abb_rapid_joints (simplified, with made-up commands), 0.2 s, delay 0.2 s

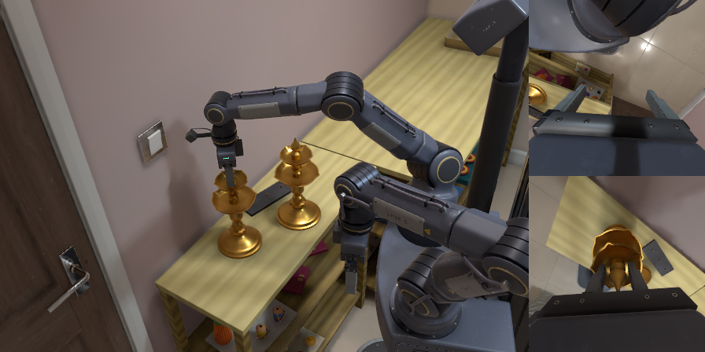R joints -34 56 -46 56 17 80 161, 600 -118 1042, 0 0 -100, 33 -94 0, 40. L joints -34 -20 -5 128 -19 83 34, 221 200 1102, 0 0 -100, 0 100 0, 110. Torso joints 539. Base. Camera 157 971 1970, 24 -74 -62, -97 -24 -7
T_ROB_R: MoveAbsJ [-34.0,56.0,-46.2,56.4,17.0,79.8,160.9], v10, fine, tool0;
T_ROB_R: g_MoveTo 39.9;
T_ROB_L: MoveAbsJ [-33.9,-20.3,-4.7,128.4,-19.2,82.6,33.9], v10, fine, tool0;
T_ROB_L: g_MoveTo 110.0;
Set_torso [539.3];
Set_base [0.0,0.0,0.0];

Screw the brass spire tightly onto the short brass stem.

T_ROB_R: MoveAbsJ [-30.0,53.2,-35.7,56.5,8.4,78.6,116.5], v300, fine, tool0;
Set_base [0.1,0.0,0.0];
